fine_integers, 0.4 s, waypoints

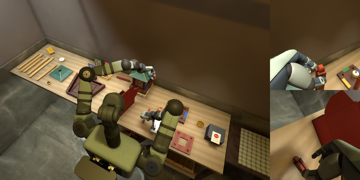R 418 -35 68, 20 1 -98, 0 100 1, 20, tips 12 17 105, 13 62 105, 5 37 62, -8 34 55. L 586 1 371, -5 -59 -81, -100 3 4, 8, tips 12 -23 105, 13 -51 105, 5 -37 60, -8 -34 52. Base. Camera -165 -197 1204, 56 25 -79, 45 -89 3
41839,-3493,6835,-58,29357,111,1977,1247,1672,10494,1283,6164,10547,532,3654,6201,-836,3397,5526,58568,131,37090,18251,-18581,5555,772,1235,-2343,10458,1344,-5054,10525,532,-3698,5955,-849,-3377,5249,0,0,0

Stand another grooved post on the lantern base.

42847,-2383,1396,78,29290,104,1959,1228,1658,10493,1273,6194,10546,529,3668,6163,-834,3403,5482,58573,133,37092,18254,-18584,5552,0,1263,-2685,10383,1383,-4749,10436,525,-3678,6007,-851,-3378,5240,0,4,-2
